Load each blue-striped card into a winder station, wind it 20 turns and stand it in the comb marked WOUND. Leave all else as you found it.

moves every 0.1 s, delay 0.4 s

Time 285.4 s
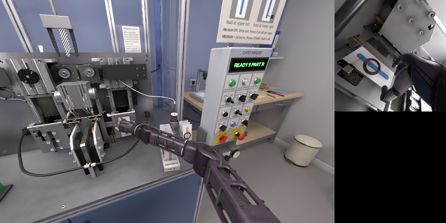C526 R440587390465500594406499465036t513506594i512572594m505537563r492534556l482533550e531583319 E480526

hold
hold
hold
Rt500503500i500496500m500500499
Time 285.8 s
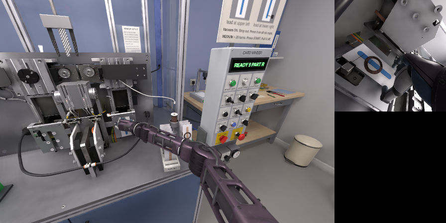C526 R439587392465500594406499465036t513506594i512572594m505537563r492534556l482533550e528582319 E480526

Rt500506500i501494499m500500497r500500498l500500498
Rl501500498
Rm500500497r500500497
Ri500496500m500500497l501500498
Rr500500498
Rm500500497r500500498l500500498
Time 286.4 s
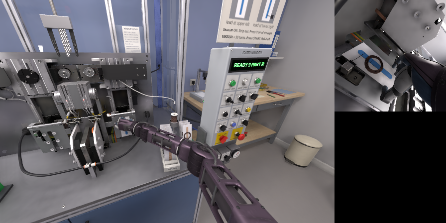C526 R438587393465500594406499465034t513507594i513571594m505537561r492534555l482533549e527582319 E480526

hold
R499499500500501499500
R500499499r500501498l500501499
R500500499500502500500
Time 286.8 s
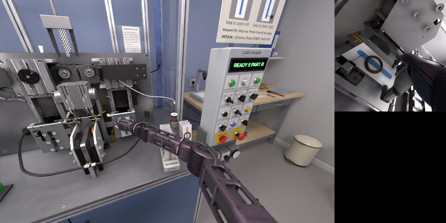C526 R438587393465500594406499465033t512507594i513569594m505537557r492534552l483533547e527582319 E480526

R500500498500503500500t501505499i501496499m500501499l500501498
R499500498500504500500m500501498r500501498
R499499498500504500500
R500500497500503500500t500504500m500500498l500501499
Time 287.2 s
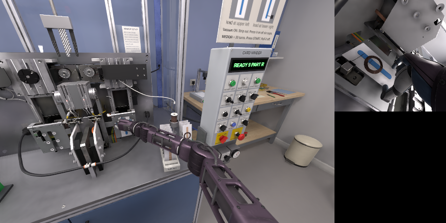C526 R439587392467500594406500467031t512509594i513569594m505537556r492534550l482534545e528582319 E480526

R500500497500503500500r499501499
R500499497500503500500t500504498i500495498
R499499497
R500499496500500500500
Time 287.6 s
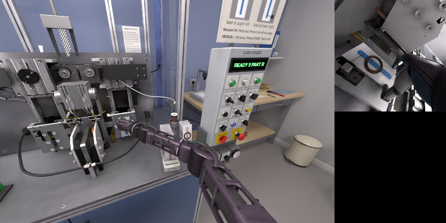C526 R439587392471500596404500471031t513509594i513569593m505538554r492535548l482535544e528583318 E480526

R501499495500498500500
R502499495500496500500
R501499495501496500500
R501499495501496500500
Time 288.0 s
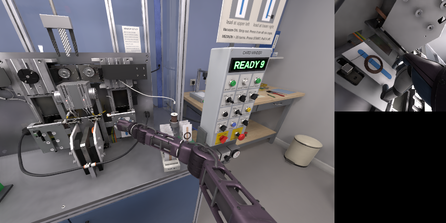C526 R439587391473500596404500473032t513509593i513569592m505538553r491536547l482535543e528584318 E480526

R501499494500496500500
R502498492500497500500
R504497487500498500500
R509493476
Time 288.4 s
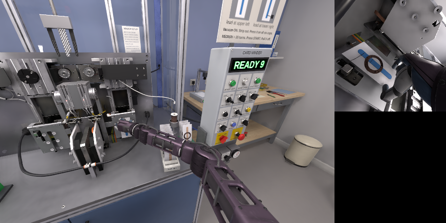C526 R440587389469500595405500469032t513509592i513569592m505538553r491536547l482535543e531583318 E480526

R515488466500499500500
R524481461
R531476461
R536476462
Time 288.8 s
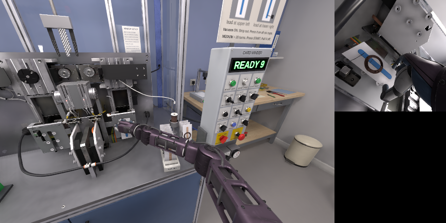C526 R442586384466500594406500466032t513509592i513569592m505538553r491536547l482535543e537583319 E480526

R537480463e546482491
R539486461
R540492460
R539497460
